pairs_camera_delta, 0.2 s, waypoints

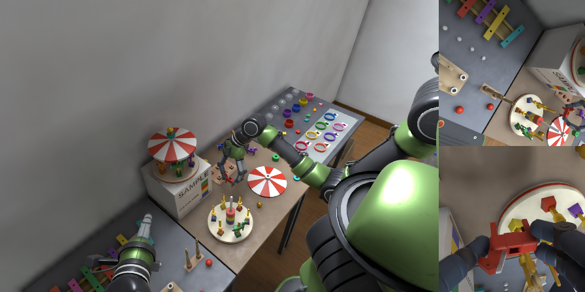R 41 124 1056, -11 95 28, 79 25 -56, 35, tips 0 -26 145, 12 24 146, -12 27 147. L -175 236 614, -20 20 96, 16 -96 23, 126, tips 0 75 145, 12 -74 147, -12 -74 147. Base. Camera 934, 0 -72 -70

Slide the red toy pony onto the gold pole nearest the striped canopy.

R: position x=+36 y=+24 z=-77 rotation rx=+3.8 ry=-5.8 rz=-4.4 grip=-16 thumb thumb_x=+0 thumb_y=+8 thumb_z=-2 index index_x=+0 index_y=-5 index_z=-1 middle middle_x=+0 middle_y=-9 middle_z=-2 | L: position x=-1 y=+0 z=+0 rotation rx=+0.0 ry=+0.1 rz=-0.1 | base forward=+0 left=+0 turn_left=+0.0
